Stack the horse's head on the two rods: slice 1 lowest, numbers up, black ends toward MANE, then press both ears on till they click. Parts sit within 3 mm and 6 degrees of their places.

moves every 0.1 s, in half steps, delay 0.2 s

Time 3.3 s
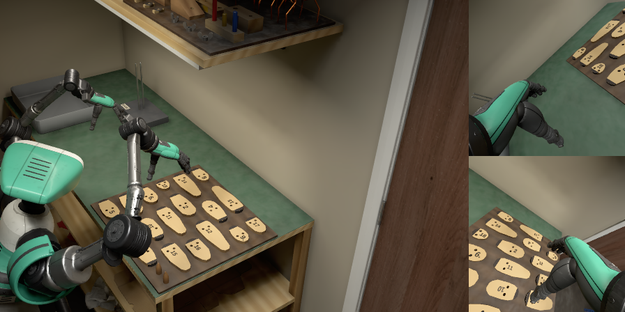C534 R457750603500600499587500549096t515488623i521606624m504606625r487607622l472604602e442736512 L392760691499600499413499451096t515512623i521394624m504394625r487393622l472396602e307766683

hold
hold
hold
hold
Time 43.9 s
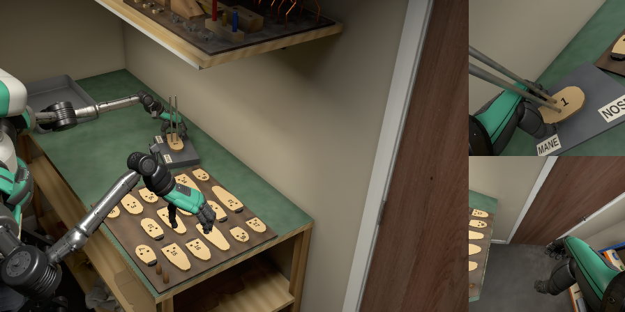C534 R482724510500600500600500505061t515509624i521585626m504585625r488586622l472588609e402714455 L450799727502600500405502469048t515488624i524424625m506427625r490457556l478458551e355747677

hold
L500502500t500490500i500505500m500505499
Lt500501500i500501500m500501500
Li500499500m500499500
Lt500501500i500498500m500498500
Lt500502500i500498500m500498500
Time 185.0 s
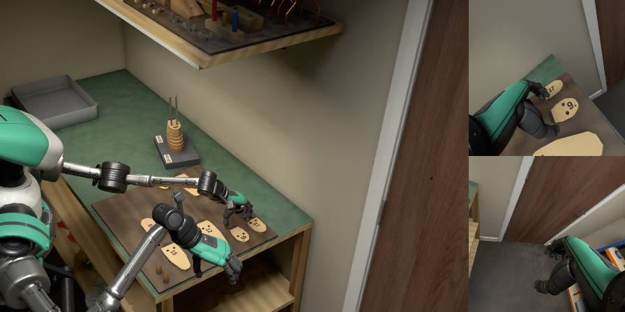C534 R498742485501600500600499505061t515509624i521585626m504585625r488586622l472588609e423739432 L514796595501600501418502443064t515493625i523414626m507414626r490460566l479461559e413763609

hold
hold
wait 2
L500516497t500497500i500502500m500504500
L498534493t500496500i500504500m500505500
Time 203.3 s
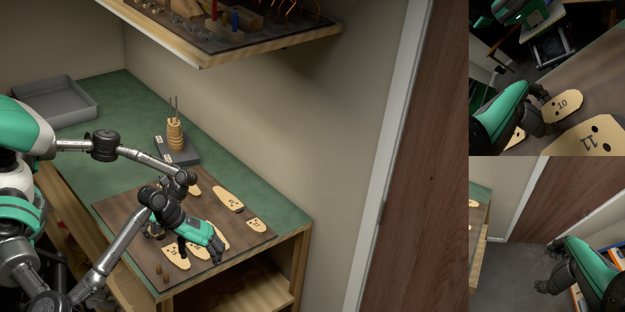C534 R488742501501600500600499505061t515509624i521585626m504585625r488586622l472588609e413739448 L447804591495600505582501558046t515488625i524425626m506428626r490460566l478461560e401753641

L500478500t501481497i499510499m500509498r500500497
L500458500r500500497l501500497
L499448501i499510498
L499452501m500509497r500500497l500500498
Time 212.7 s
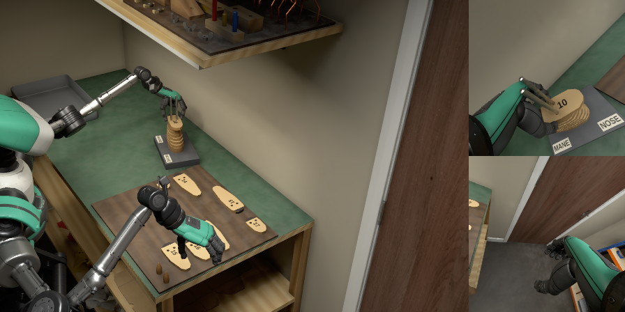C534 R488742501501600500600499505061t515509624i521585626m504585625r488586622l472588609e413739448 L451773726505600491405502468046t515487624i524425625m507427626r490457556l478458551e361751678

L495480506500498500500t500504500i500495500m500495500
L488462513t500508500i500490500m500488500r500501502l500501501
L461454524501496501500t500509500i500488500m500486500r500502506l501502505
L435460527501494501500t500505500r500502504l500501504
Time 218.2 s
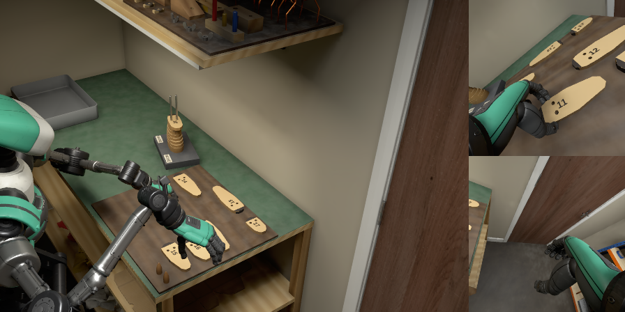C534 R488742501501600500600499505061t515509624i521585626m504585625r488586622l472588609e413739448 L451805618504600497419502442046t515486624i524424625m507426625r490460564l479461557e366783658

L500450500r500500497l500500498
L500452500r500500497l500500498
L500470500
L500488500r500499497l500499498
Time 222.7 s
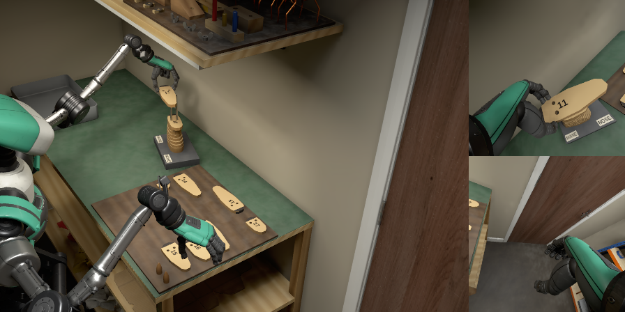C534 R488742501501600500600499505061t515509624i521585626m504585625r488586622l472588609e412739448 L446740726505600492406502466046t515486624i524425625m507426625r490457556l478458550e367737677

L504514501t503478496m499510497
L501516501
hold
L500502500
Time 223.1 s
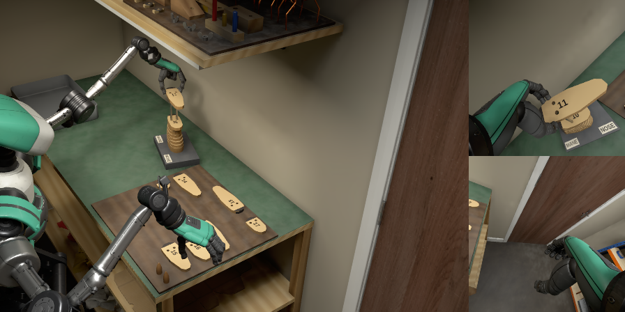C534 R488742501501600500600499505061t515509624i521585626m504585625r488586622l472588609e412739448 L451742726505600492406502466046t515486624i524425625m507426625r490457556l478458550e370735676

hold
hold
hold
L499510499t501479496i499511498m500510497
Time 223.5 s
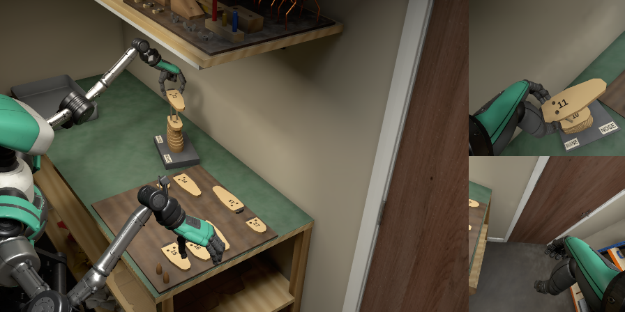C534 R488742501501600500600499505061t515509624i521585626m504585625r488586622l472588609e412739448 L451744726505600492406502466045t515486624i524424625m506427625r490457556l478458550e370736676

L499530499
L500556500
L500578500
L500584500
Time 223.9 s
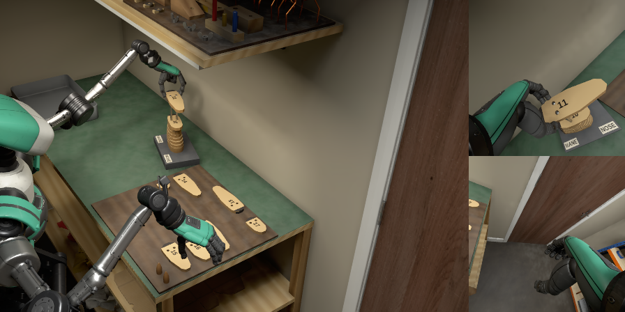C534 R488742501501600500600499505061t515509624i521585626m504585625r488586622l472588609e412739448 L451746726505600492406502465046t515486624i524424625m506427625r490457556l478458550e369739676

L499578501500502500500
L500562500
L500546500
L500526500
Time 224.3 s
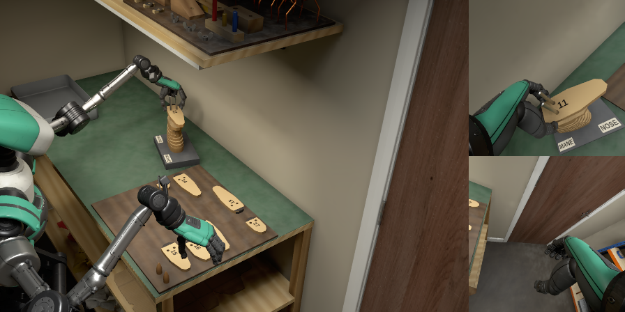C534 R488742501501600500600499505061t515509624i521585626m504585625r488586622l472588609e412739448 L451763726505600492406502466046t515486624i524425625m506427625r490457556l478458550e364748677

L499510501
hold
L499498499
hold
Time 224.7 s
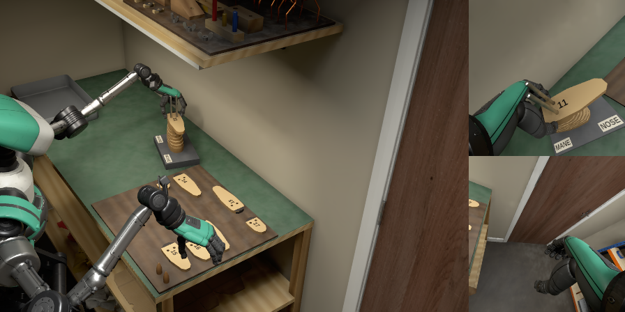C534 R488742501501600500600499505061t515509624i521585626m504585625r488586622l472588609e412739448 L451770726505600492406502466046t515486624i524425625m506427625r490457556l478458550e362752677

hold
L500500500t501489499i499506500m500505499
L500502500t499500500i500501500m500501500
Lt500501500i500499500m500499500
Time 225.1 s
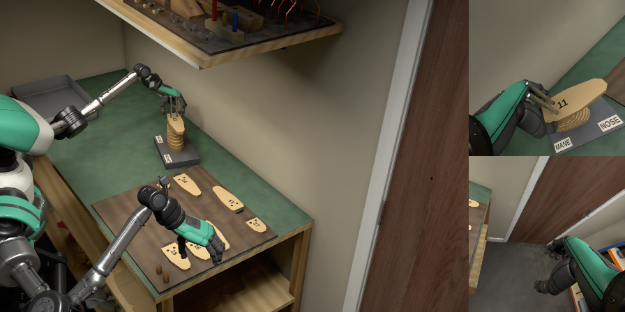C534 R488742501501600500600499505061t515509624i521585626m504585625r488586622l472588609e412739448 L451770726505600492406502466046t515486624i524424625m506427625r490457556l478458550e362752677

Lt500501500i500498500m500498500
Lt500501500i500497500m500498500
L499496501t500502500i500497500m500497500
L496478504t500507500i500492500m500489500r500502504l500501503
L496454504500498500500t500510500i500488500m500485500r500501503
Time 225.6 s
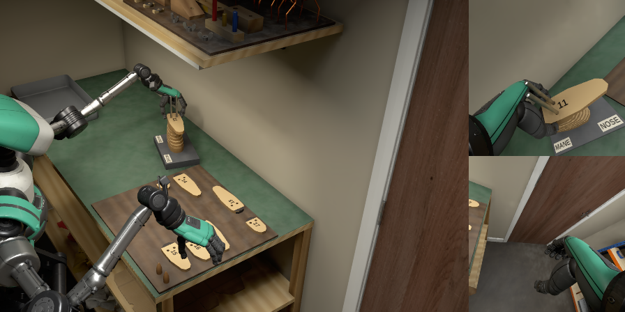C534 R488742501501600500600499505061t515509624i521585626m504585625r488586622l472588609e412739448 L451770726505600492406502466051t515489624i525422626m507424625r490457556l478458550e362752677

L498430490t500507500i499490500r500502507l501502506
L503416470500496500500r500500504l500501503
L519420444501496501500r500500504
L538438426501496501500r500500502l500500502
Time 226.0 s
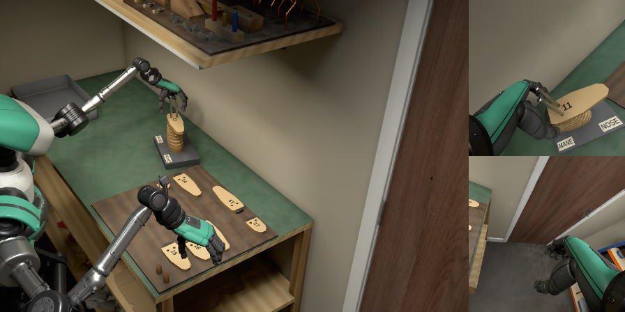C534 R488742501501600500600499505061t515509624i521585626m504585625r488586622l472588609e412739448 L450762726505600492406502466072t515497624i524410626m507410626r490459560l478460554e364748677

L554464414500496500500r500500502
L561486412500494500500
L565504411500494500500r500501501l501500502
L564510412500496500500r500501501
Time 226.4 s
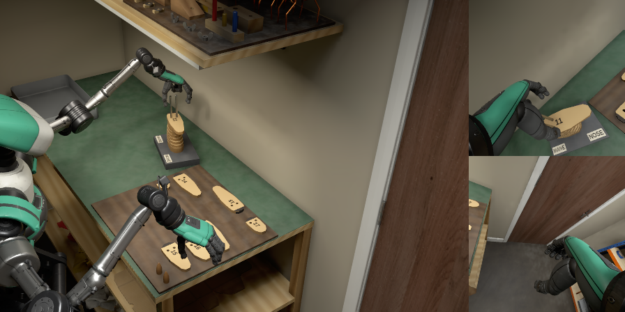C534 R488742501501600500600499505061t515509624i521585626m504585625r488586622l472588609e412739448 L457748712505600493407502463074t515498624i524409626m507409625r490459564l478460557e369745675

L561518409500496500500
L557522408501496499500r500500501
L551530406501494499500
L542532403500494500500l500501500e524520476
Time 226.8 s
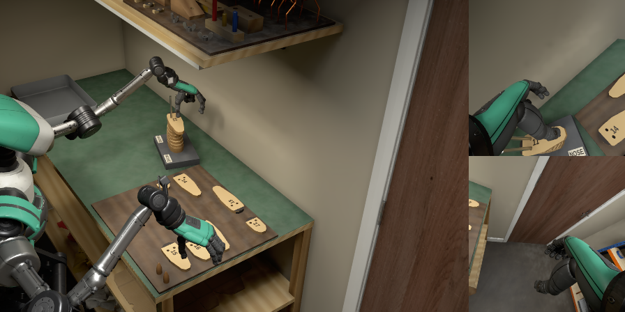C534 R488742501501600500600499505061t515509624i521585626m504585625r488586622l472588609e412739448 L471750694505600493409502459074t515498624i524409626m507409625r490460565l479460559e378748670

L535536402500496500500
L528538401500496500500
L521540400500496500500
L515542400500494500500
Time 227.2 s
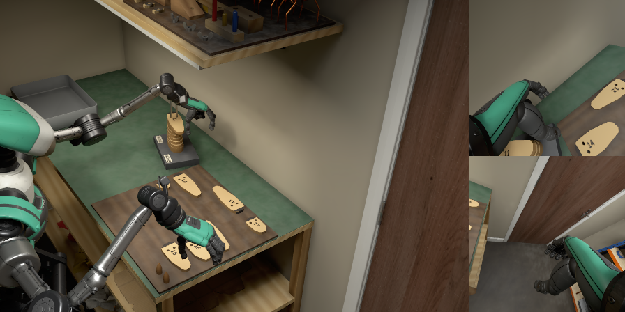C534 R488742501501600500600499505061t515509624i521585626m504585625r488586622l472588609e413739448 L481757674505600495410502456074t515498624i524409626m507409625r490460566l479461559e383753664

L510544400500494500500
L508546399500494500500
L505548399501496501500
L503548399501496501500
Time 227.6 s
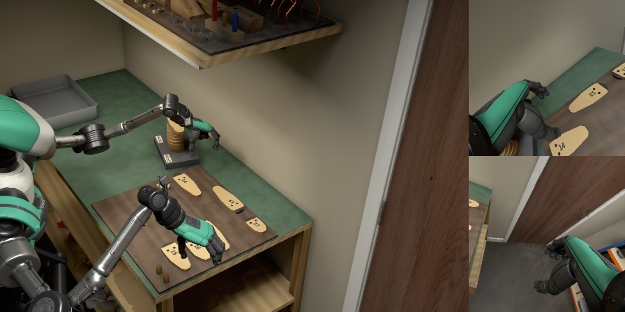C534 R488742501501600500600499505061t515509624i521585626m504585625r488586622l472588609e413739448 L485766653505600495412502452074t515498624i524409626m507409625r490460566l479461559e387759658

L501548401499494501500e514522464
L501550401499494501500
L501552404500494500500
L501554404500494500500
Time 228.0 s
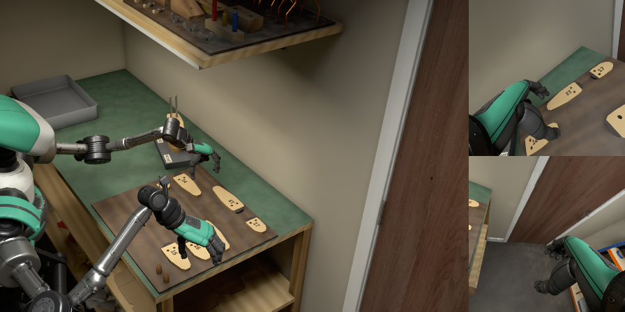C534 R488742501501600500600499505061t515509624i521585626m504585625r488586622l472588609e413739448 L486776632505600496414502449074t515498624i524409626m507409625r490460566l479461559e390765651

L500556408501494501500
L499554415501496501500
L498548434500496500500
L498538455
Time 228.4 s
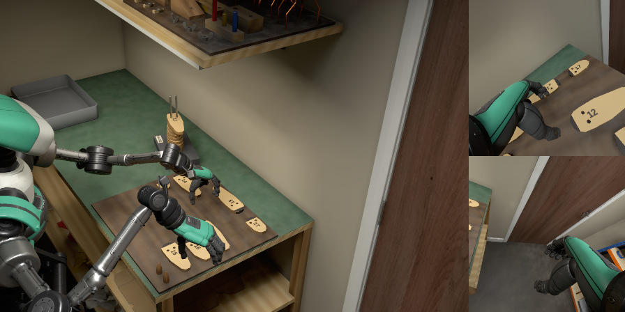C534 R488742501501600500600499505061t515509624i521585626m504585625r488586622l472588609e413739448 L486788612505600497417502445074t515498624i524409626m507409625r490460566l479461559e394770640

L499528475500498500500
L499520486
L500512494
hold
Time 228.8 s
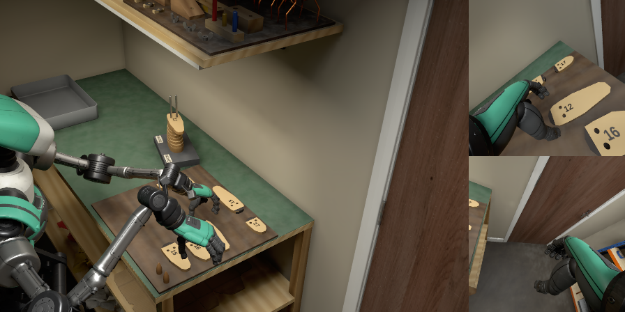C534 R488742501501600500600499505061t515509624i521585626m504585625r488586622l472588609e413739448 L486796601505600497418502443074t515498624i524409626m507409625r490460566l479461559e395773634

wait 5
L499498501
hold
hold
L499500501
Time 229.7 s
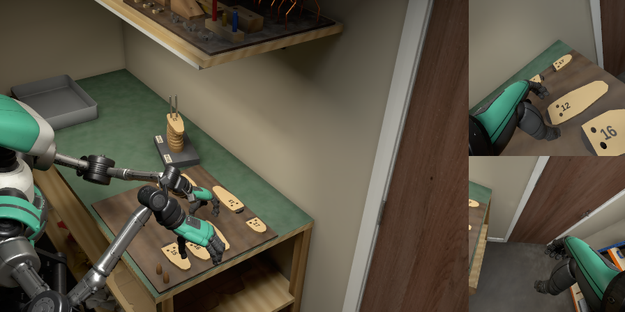C534 R488742501501600500600499505061t515509624i521585626m504585625r488586622l472588609e413739448 L486797601505600497418502443074t515498624i524409626m507409625r490460566l479461559e394774633

hold
L500502500t500497500i500502500m500503500
L500512500t500495500i500504500m500505500
L500524500i500504500m500505500e495504506
L500530503t500495500i500504500m500505500
L500528503t500496500i500504500m500505500
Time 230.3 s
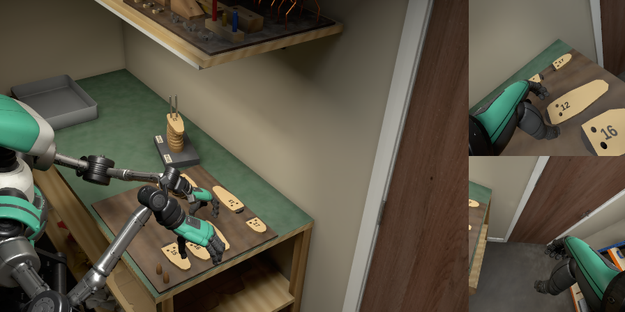C534 R488742501501600500600499505061t515509624i521585626m504585625r488586622l472588609e413739448 L486799601504600497418502443068t515495624i524412626m507412625r490460566l479461559e394774634

L500522500t500496500i500504500m500505500
L499516499t500496500i500505500m500505500
Lt500496500i500505500m500505500
L500502500t500496500i500505500m500505500
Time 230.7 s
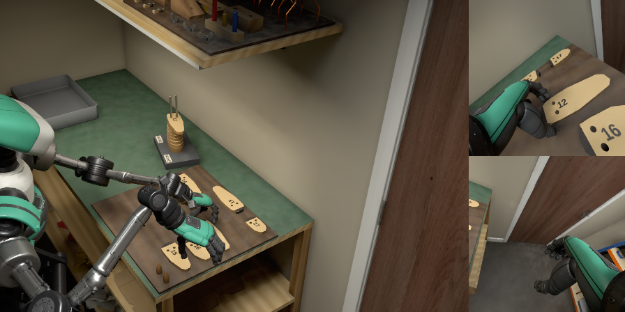C534 R488742501501600500600499505061t515509624i521585626m504585625r488586622l472588609e413739448 L486805601504600497418502443057t515490624i524417626m506419626r490460566l479461559e393775634

Lt500496500i500505500m500505500
Lt500501500i500500499m500506500
Lt501493500i500503500m500503499r500500499
Lt501483498i499506499m500505498r500500497l501499498
Lt501476496i499510499m500508497
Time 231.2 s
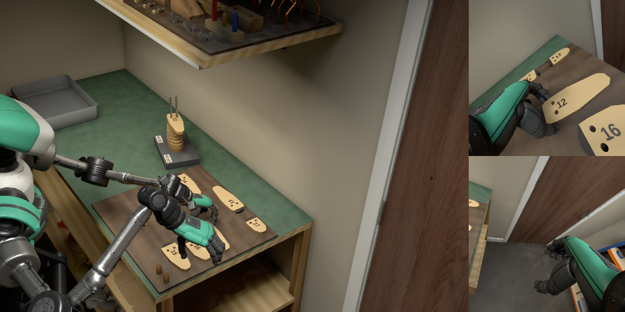C534 R488742501501600500600499505061t515509624i521585626m504585625r488586622l472588609e413739448 L486805601504600497418502443051t515489624i524421625m506425626r490460566l479461559e393776634

L500496500r500500497l501499497
L500478500t501478496i499513498m499512497r500500497
L499458499r500500497l500500498
L499448499r500500497l500500498
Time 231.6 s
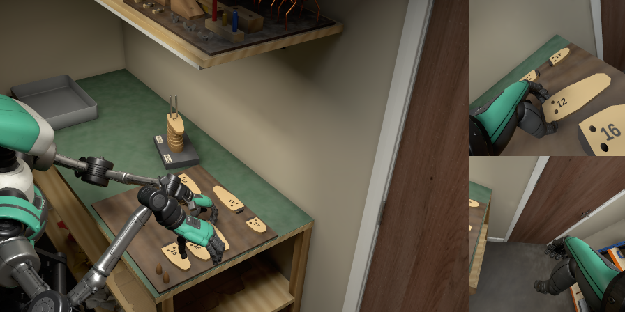C534 R488742501501600500600499505061t515509624i521585626m504585625r488586622l472588609e413739448 L486805601504600497418502443048t515485624i524422625m506424625r490460563l479460557e393776634

L499452499
L499470501t502478496m501510497r500499497l500499498
L499488501
Lr500499498l500499498
